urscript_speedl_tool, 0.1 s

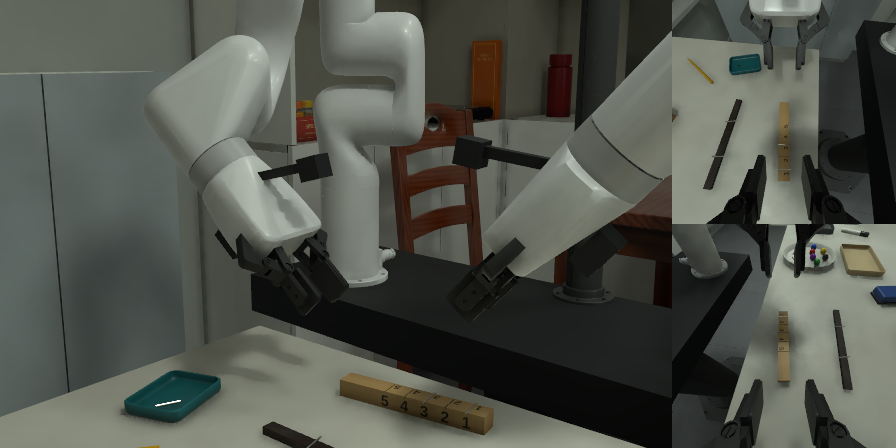R -26 228 772, 60 69 -41, -56 0 -83, 42. L 133 201 667, -55 76 36, 55 0 84, 36. Camera 340, 0 21 98, 100 1 0

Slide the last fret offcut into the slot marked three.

speedl(in_tool([0.005, -0.001, -0.033, 0.00, 0.00, 0.00]), a=5) # right
rq_move(134) # right
speedl(in_tool([0.001, 0.000, 0.001, 0.00, 0.00, 0.00]), a=5) # left
rq_move(152) # left
